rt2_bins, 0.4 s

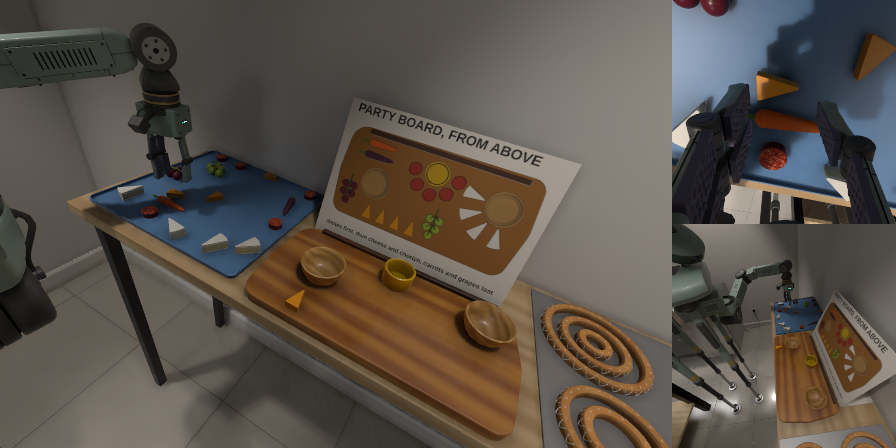R 654 45 76, -1 -1 -100, -7 -100 1, 47. Base. Camera 83 -346 435, 81 1 -58, 13 -98 16

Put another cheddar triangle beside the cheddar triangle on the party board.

0 131 131 116 128 127 131 154 128 128 128
